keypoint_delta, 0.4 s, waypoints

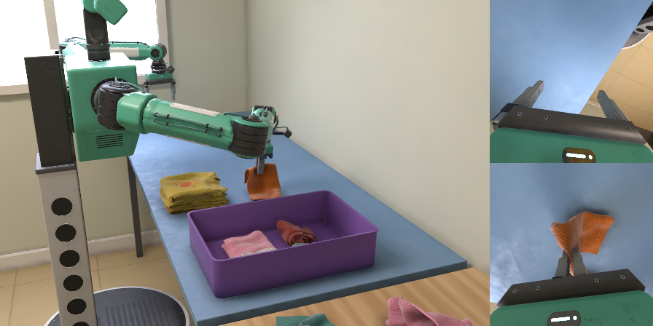R 41 648 1713, -6 98 18, 32 19 -93, 8. L -382 508 2241, 0 100 0, -84 0 -55, 110. Base. Camera 740, -1 34 94, 100 2 0

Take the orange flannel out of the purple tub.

R502539496509507471507500479 L500500500 B500500500
